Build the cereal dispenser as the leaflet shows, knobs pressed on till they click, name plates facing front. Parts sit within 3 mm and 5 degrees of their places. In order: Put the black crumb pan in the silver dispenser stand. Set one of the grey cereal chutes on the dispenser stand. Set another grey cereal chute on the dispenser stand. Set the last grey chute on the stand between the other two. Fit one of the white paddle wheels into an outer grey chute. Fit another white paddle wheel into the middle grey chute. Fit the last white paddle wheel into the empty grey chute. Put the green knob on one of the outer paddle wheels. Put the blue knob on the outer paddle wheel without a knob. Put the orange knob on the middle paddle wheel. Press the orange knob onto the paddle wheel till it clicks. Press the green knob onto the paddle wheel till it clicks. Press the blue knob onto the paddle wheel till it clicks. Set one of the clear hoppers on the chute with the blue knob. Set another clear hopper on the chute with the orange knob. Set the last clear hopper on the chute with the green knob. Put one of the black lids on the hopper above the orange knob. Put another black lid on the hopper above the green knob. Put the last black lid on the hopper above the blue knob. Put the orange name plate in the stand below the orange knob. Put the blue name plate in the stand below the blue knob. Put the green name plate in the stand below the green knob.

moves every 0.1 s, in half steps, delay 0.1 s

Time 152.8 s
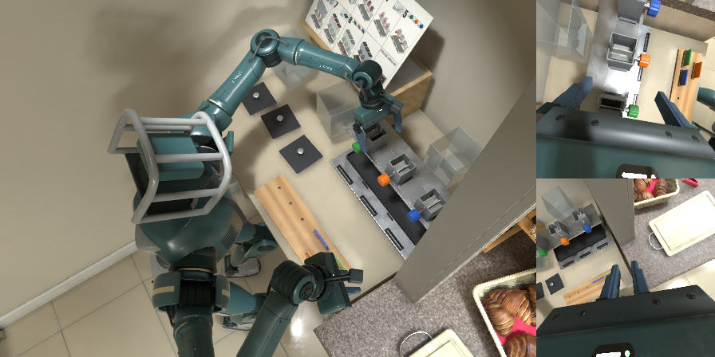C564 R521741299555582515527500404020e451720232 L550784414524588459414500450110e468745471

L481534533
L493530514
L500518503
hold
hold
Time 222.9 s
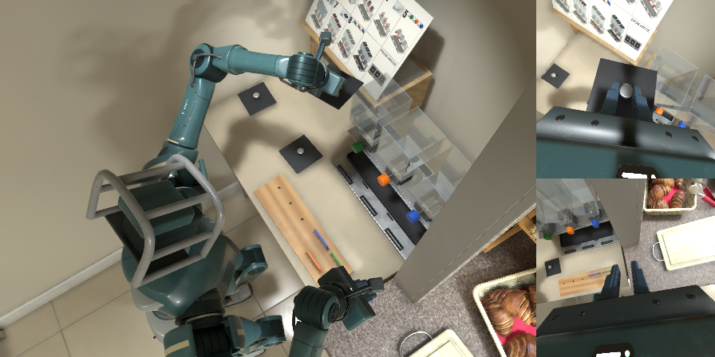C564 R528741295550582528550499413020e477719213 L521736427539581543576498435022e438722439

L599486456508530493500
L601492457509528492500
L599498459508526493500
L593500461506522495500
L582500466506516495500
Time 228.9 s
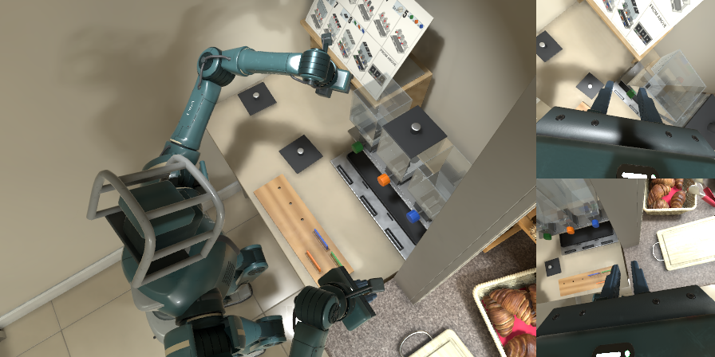C564 R528741295550582528550500414020e477720213 L517746433526590536592487463042e438728442

L434552568492464507500e444516530
L436556564492464507500e453526528
L440560563494462508500
L443566560495462507500
L444570557497464505500
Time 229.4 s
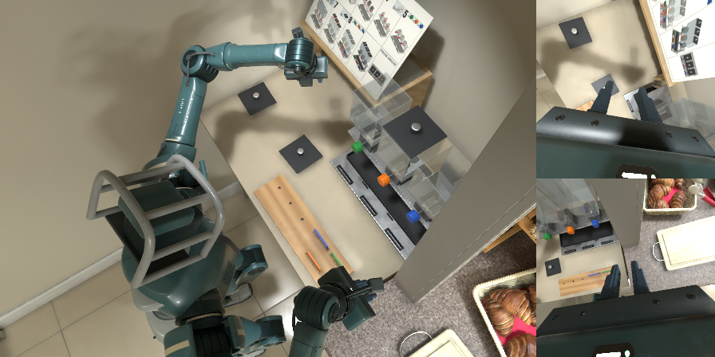C564 R528741295550582528550500414020e477720213 L501761451509593535600491498042e425736449

L444572554498464507500
L447574552498462507500
L448574550500462506500
L448576550501462507500
L447574552502464509500
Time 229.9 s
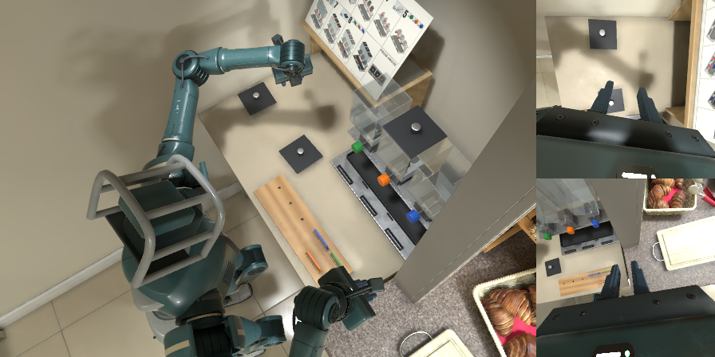C564 R528741295550582528550500414020e477720213 L486782466491594533594497533042e417746454

L447574552504464507500
L448574550505464506500e480518504
L448574550505464506500
L450574549507464508500
L449576548508464509500
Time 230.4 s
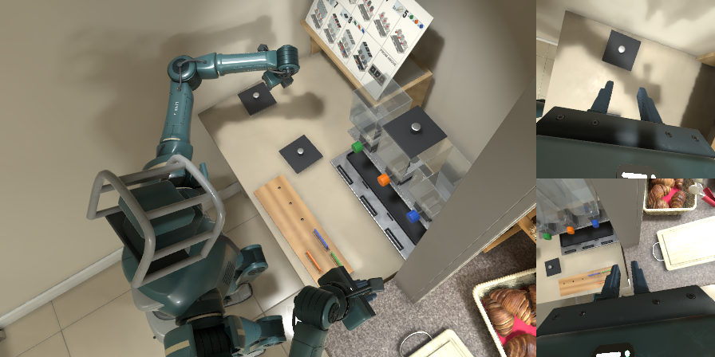C564 R528741295550582528550500414020e477720213 L472802480474592530577501563042e411752455

L450578549509464508500
L451580548509466508500
L459580541508474506500
L465576533507482505500
L479558521
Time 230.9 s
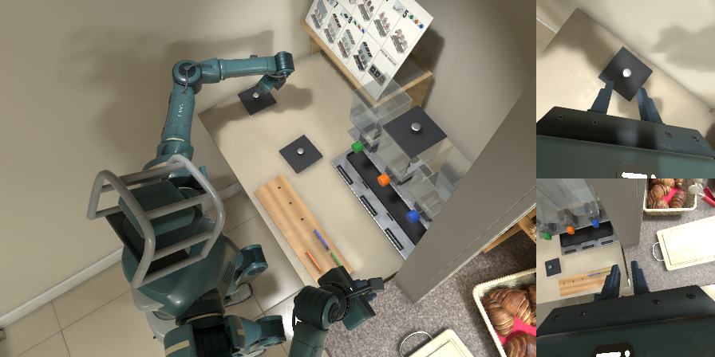C564 R528741295550582528550500414020e477720213 L461822491460587527557501582042e413756455

L492538509502498499500
L500518500
L502506499500500500500
hold
L500500500
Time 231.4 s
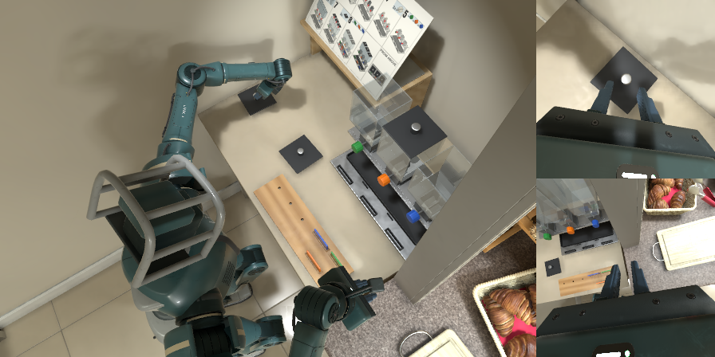C564 R528741295550582528550500414020e477720213 L458831494458587526553500585042e414759455

hold
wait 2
L498506504
L494516508498500501500
L486532512497500503500
L478542514497500503500
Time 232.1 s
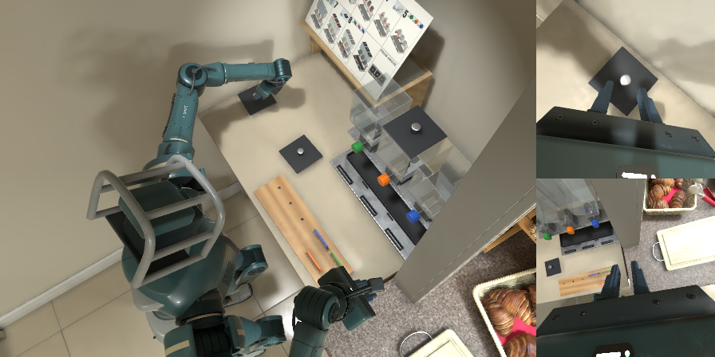C564 R528741295550582528550500414020e477720213 L456835495457587525553502585042e415760455

L478544514
L481538511
L490524506
L494510502
hold
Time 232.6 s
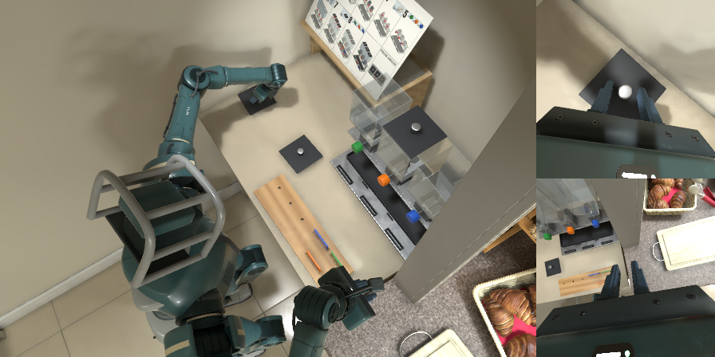C564 R528741295550582528550500414020e477720213 L452843498457587525553502585042e416762455

L500502500
L500500500499500498460
L500500500499500498460
L500500500500500500460
hold
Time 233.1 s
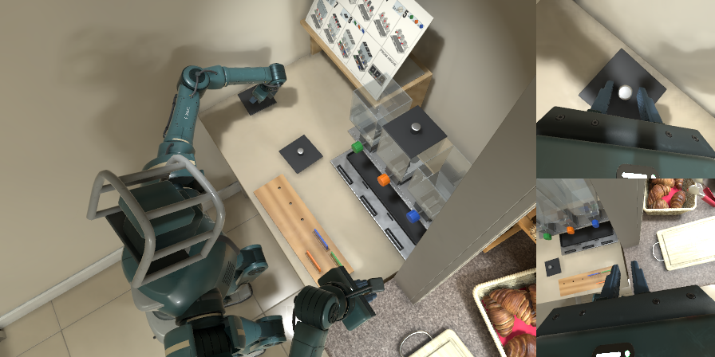C564 R528741295550582528550500414020e477720213 L452843498457587524553502585042e415762455

hold
hold
L500500500500500500467
hold
hold
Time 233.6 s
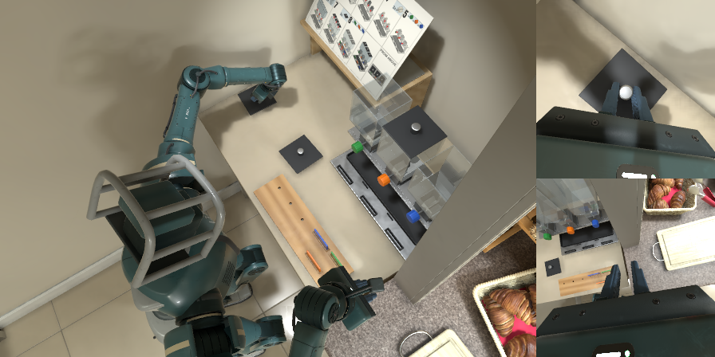C564 R528741295550582528550500414020e477720213 L452843498457587524553503585022e415762455

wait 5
L500496500
L500490500
L502472499
L506452495499502498500
L518430487496510498500
L530414477496518498500
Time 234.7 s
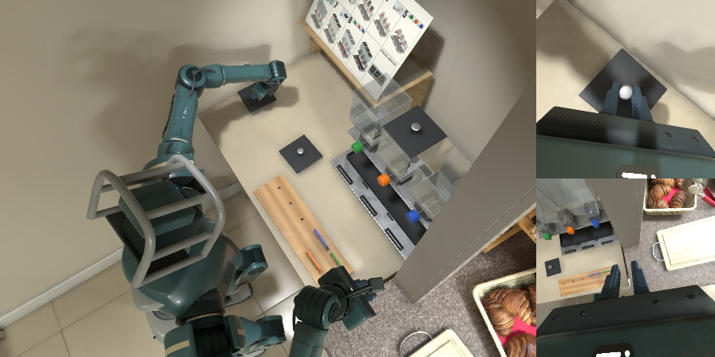C564 R528741295550582528550500414020e477720213 L453838498458587524554502584022e413761455

L539408471495524497500
L543410468493528495500
L546414465493532495500e496476498
L549414465493532495500
L549414465493532495500
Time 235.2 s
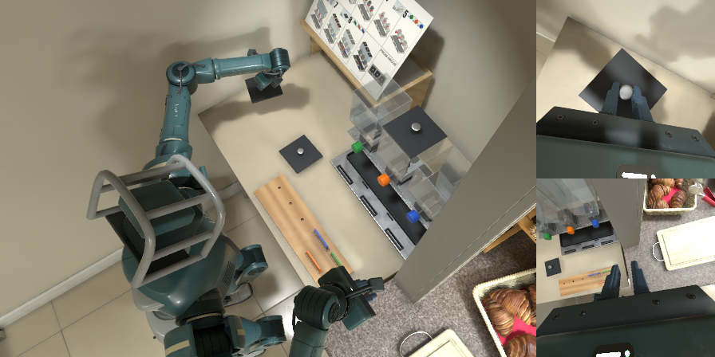C564 R528741295550582528550499414020e477720213 L464811489469590530574504567022e409754455

L548414464495532497500
L548414464496532495500
L551414464496534495500
L551414464499534496500
L552416462500532497500
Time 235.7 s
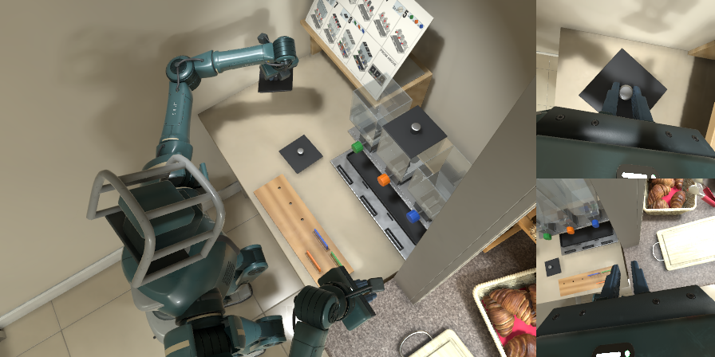C564 R528741295550582528550500414020e477720213 L476790480481592533590503543022e412750455

L552418460500532497500
L554418458500532497500e536458487
L558422457502534496500
L561426455503534497500
L564430452503532497500e541450474
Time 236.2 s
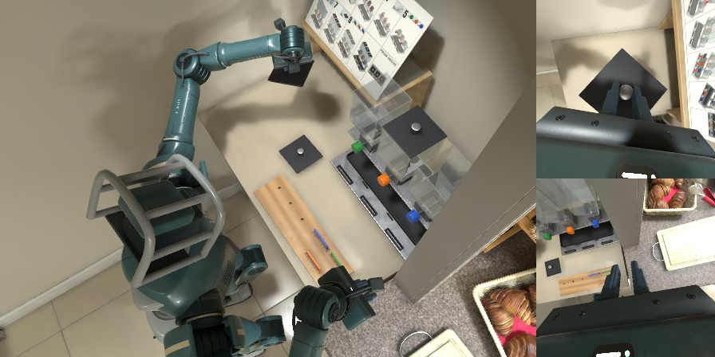C564 R528741295550582528550500414020e477719213 L492766468497592538600499510022e424738450

L564432449503532497500e542446469
L567436446506532498500e545454466
L570442444506534498500
L573446444506534498500
L575450443509532498500
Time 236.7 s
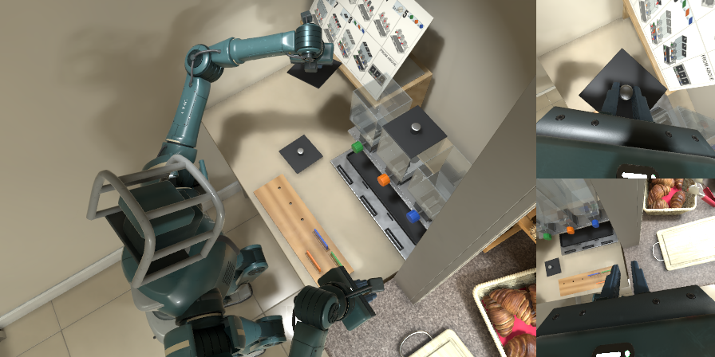C564 R528741295550582528550500414020e477720213 L510748453511591541598498479022e437726441

L575452440509532498500
L575456440509530498500
L570460444507524499500
L563464450507518499500
L545472463504510499500
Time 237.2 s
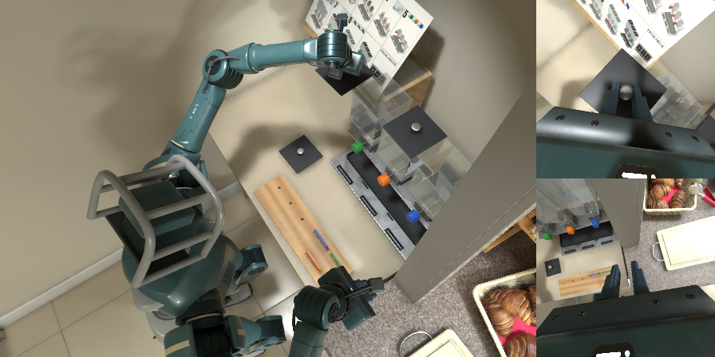C564 R528741295550582528550499413020e477720213 L530737437522587543589500454022e452719427

L526482478502504499500
L511492491
hold
hold
hold
L500498500
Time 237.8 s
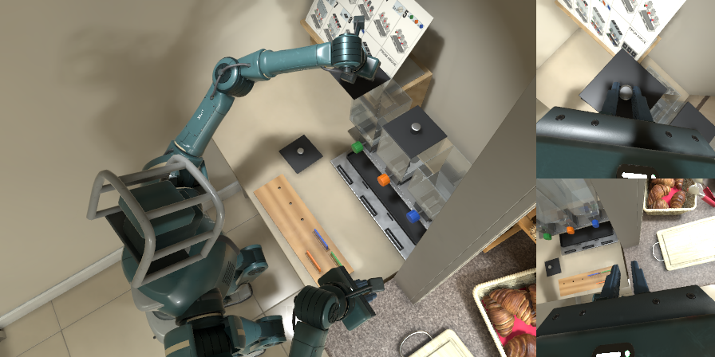C564 R528741295550582528550500414020e477720213 L535733433524587543587500451022e455718423

hold
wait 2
L510500494501500502500
L524502485503500503500
L543504473504500507500
L556506467502500511500
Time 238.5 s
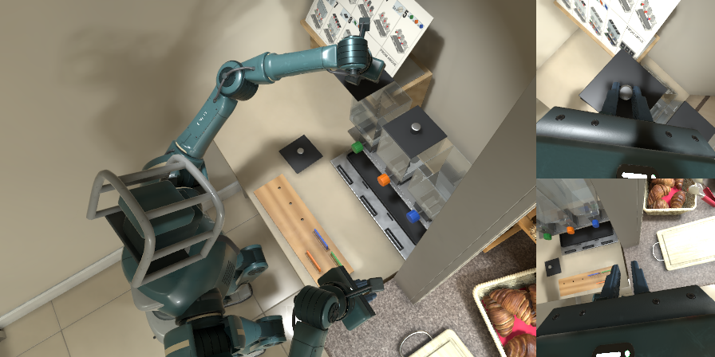C564 R528741295550582528550499414020e477720213 L540734430522587544587503451022e461718416

L555514468502500511500
L543524473504500507500
L524522485503500503500
L509516495
L501514502
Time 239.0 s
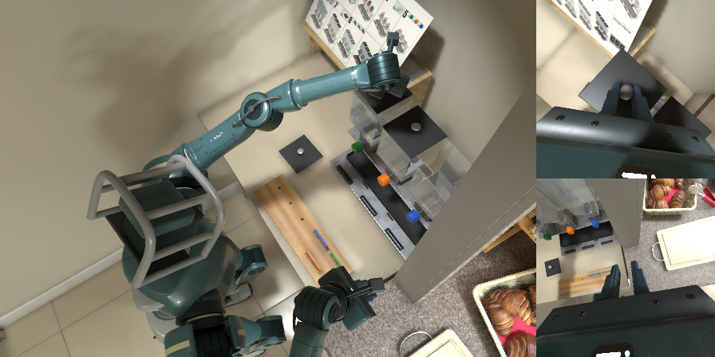C564 R528741295550582528550500414020e477720213 L550739424516587546587510451022e472722399

L500518500
L506514498
L513506497
L511504498499500498500
L504508499499500493500
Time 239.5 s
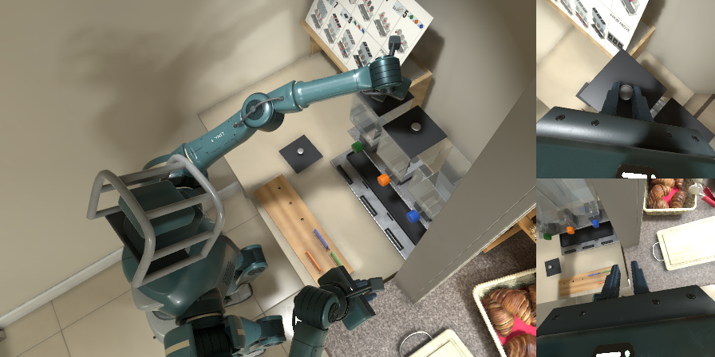C564 R528741295550582528550500414020e477720213 L552742424516588545587509451022e474724399

L498510501498500489500
L494510502495500488500
L494512500496500493500
L494512500498500494500
L497508500
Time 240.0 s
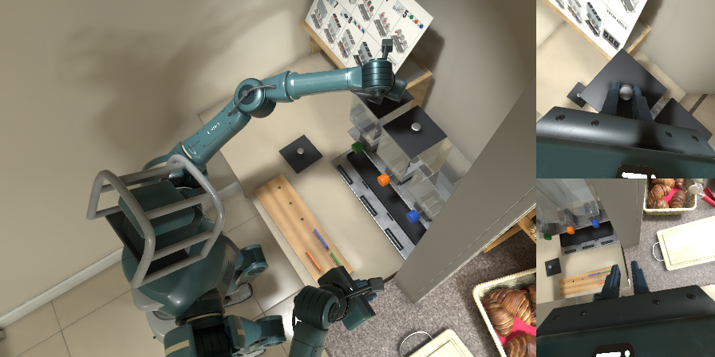C564 R528741295550582528550500414020e477720213 L551745424524587543587501451022e468723410

hold
hold
hold
hold
L500500500499500498515
hold
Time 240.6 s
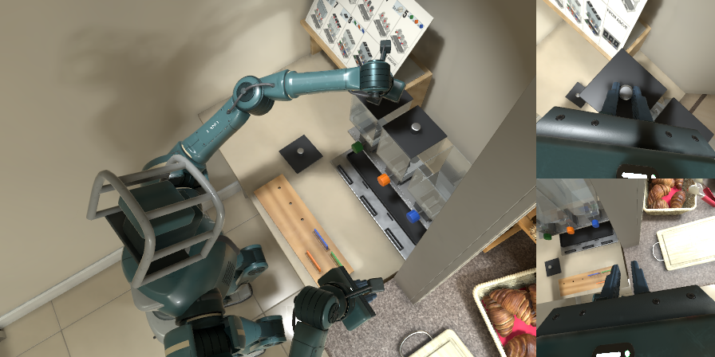C564 R528741295550582528550500414020e477720213 L550745424524587543587500451022e467723412

hold
L500500500500500500500
hold
hold
L496488495
L492474488
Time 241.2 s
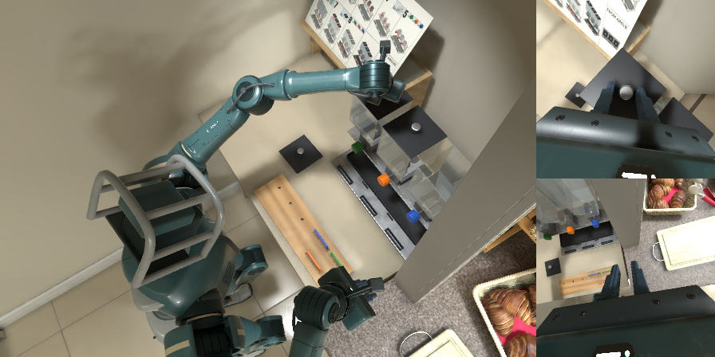C564 R528741295550582528550500414020e477720213 L550745424525587543587500451037e467723412

L484460479
L472456474
L450474482
L429500495502498499505
L413528507503498497500e429496586
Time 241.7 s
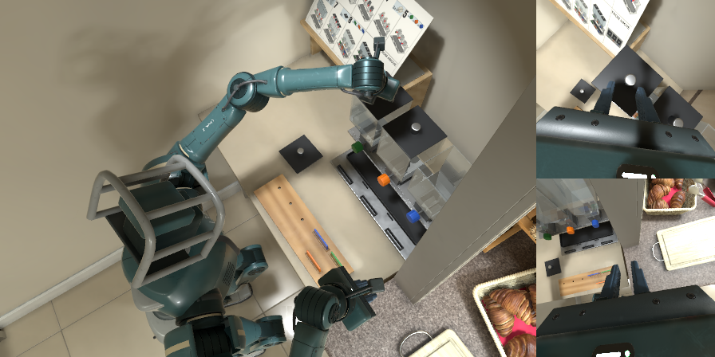C564 R528741295550582528550500414020e477720213 L542737419525586544587500451038e460718418

L407548512504498499500
L413566512504498499500
L423578512504498499500
L433590511504498499500
L438596509504498499500
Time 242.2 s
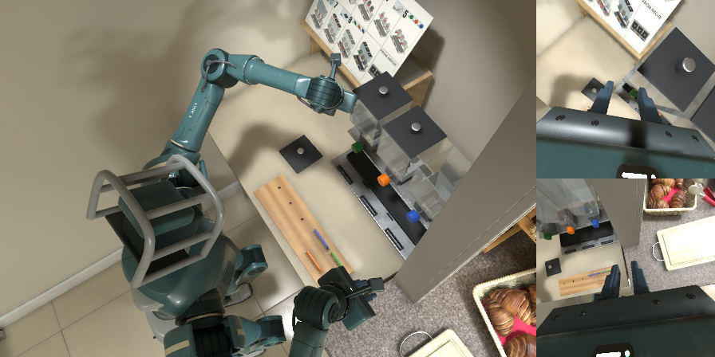C564 R528741295550582528550500414020e477720213 L519752422527583548588499453042e442724438

L446598508504498499500
L453600507504498499500e471536531
L456602507504498499500
L457602506504498499500
L460602506506498498500
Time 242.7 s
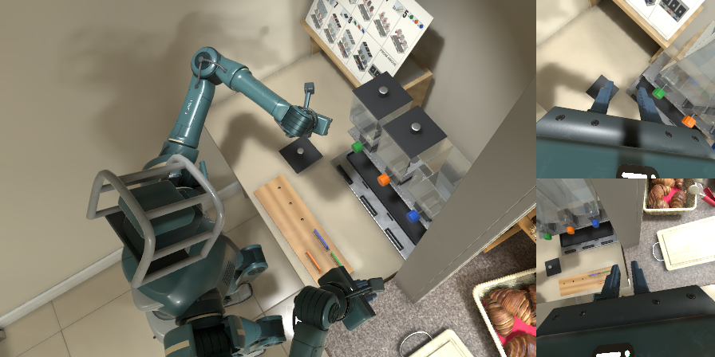C564 R528741295550582528550500414020e477720213 L505779424527580553589500454042e434736447

L461600507506498498500
L461602504506498498500e492534512
L461602504504498499500
L463602506504498499500
L466602506506498498500
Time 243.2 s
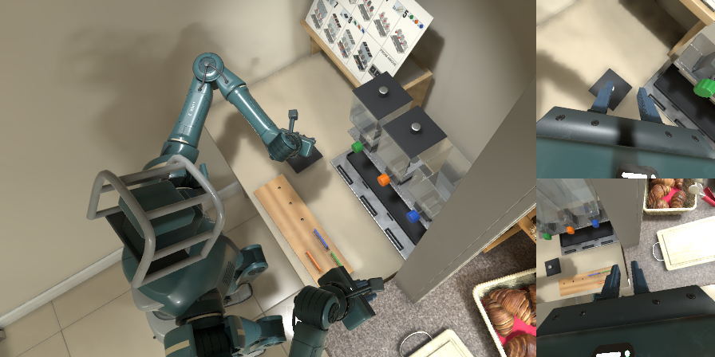C564 R528741295550582528550500414020e477720213 L495807426528577558590500456042e433747450

L470598505
L476588503503500497500e514536498
L486566502e514522498
L494542500
L497520500
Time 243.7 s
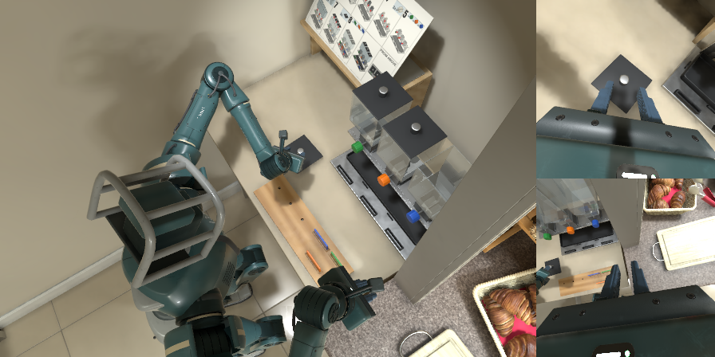C564 R528741295550582528550500414020e477719213 L489829427529574560590499457042e436755450

hold
hold
hold
hold
L502506506
L506514513498500501500
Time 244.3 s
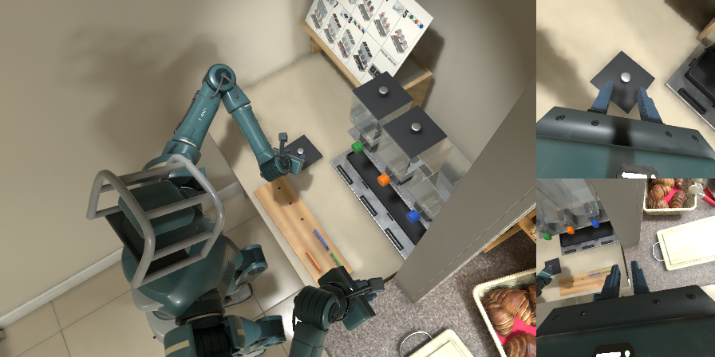C564 R528741295550582528550500414020e477719213 L489831427529574560590500457042e436756450

L511530525e485524508
L515542535497500500500e484530509
L516546537e491520502
L515538532e497514500
L509524519
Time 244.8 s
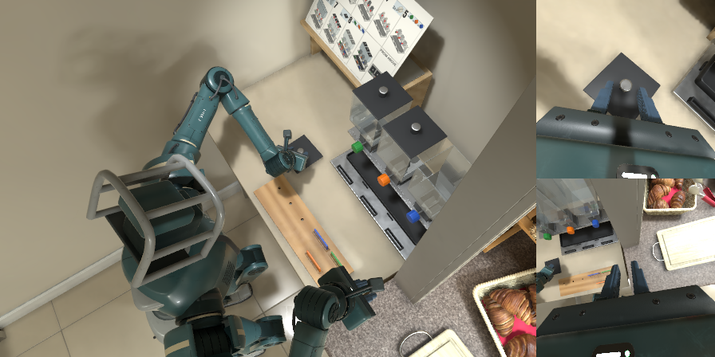C564 R528741295550582528550500414020e477720213 L492840435529576559590499457042e434761451

L505510509
L501504502
hold
hold
L500500500500500500460
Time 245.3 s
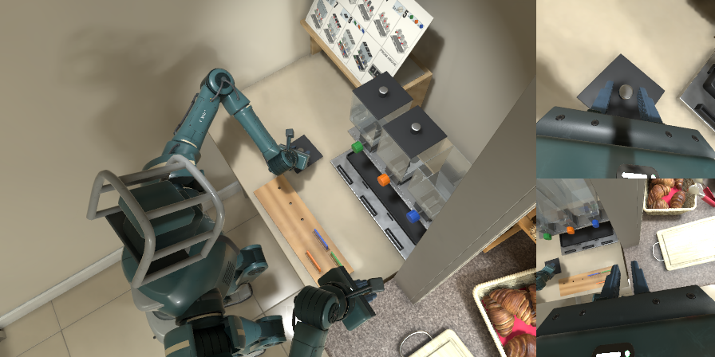C564 R528741295550582528550500414020e477720213 L493843436529576559590499457042e434762451

L500500500500500500460
L500500500500500500463
hold
hold
hold
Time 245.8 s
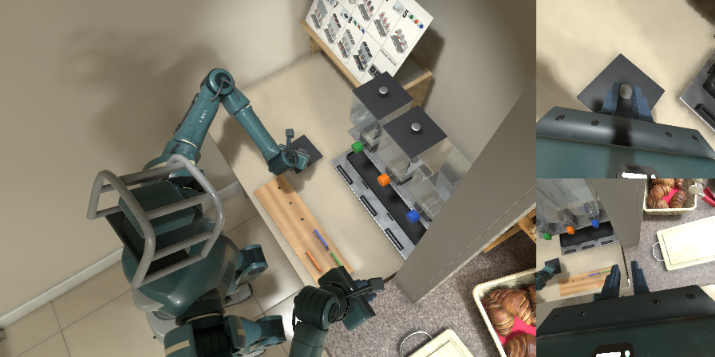C564 R528741295550582528550500414020e477720213 L493843436529576559590499457022e434762451

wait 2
L500496500
L500490500
L500474500
L500458500
L500438500
L500426500500498500500
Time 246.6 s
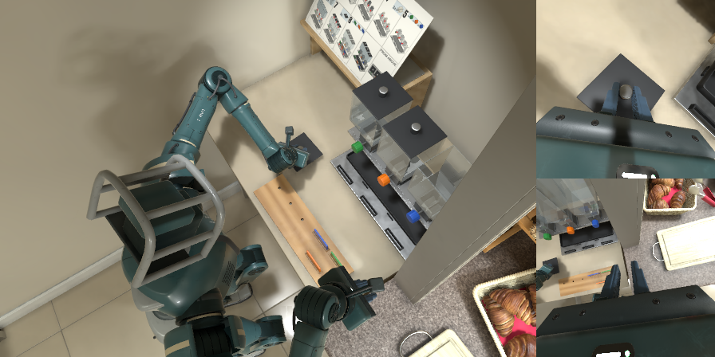C564 R528741295550582528550500414020e477720213 L493836436529576559590499457022e430759452

L502440499
L500464500e493482501
L501484502
hold
hold
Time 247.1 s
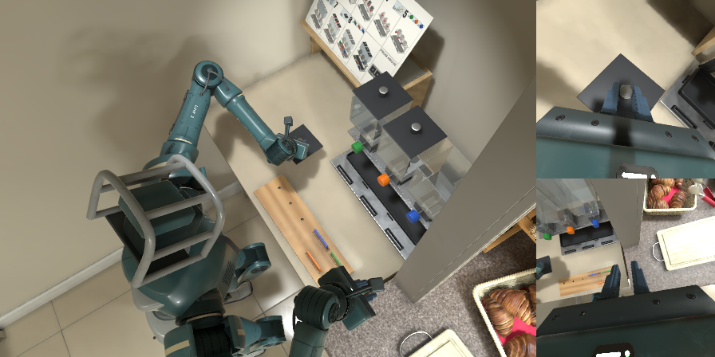C564 R528741295550582528550500414020e477720213 L493825436528576559591499458022e428755453

B500501499
B500505489
B501511473
B503518456
B503523444
B503525439
